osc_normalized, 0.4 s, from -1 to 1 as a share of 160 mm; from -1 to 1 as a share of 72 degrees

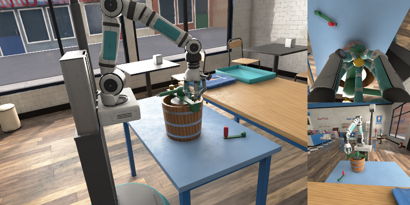R 452 -101 998, 0 0 -100, -85 53 0, 21, tips 0 -18 146, 18 -5 146, 11 16 146, -11 15 146, -18 -6 146. Base. Camera 38 -1109 1412, 18 91 -37, 97 -23 -10

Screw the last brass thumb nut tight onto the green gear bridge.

[-0.004, 0.002, -0.041, 0.000, 0.000, 0.000, 0.92, 0.000, 0.000, 0.000, 0.000, 0.000, 0.000, -0.007, 0.000, -0.001, 0.000, 0.000, 0.000, 0.000, 0.000, 0.000, 0.000, 0.000, 0.000]
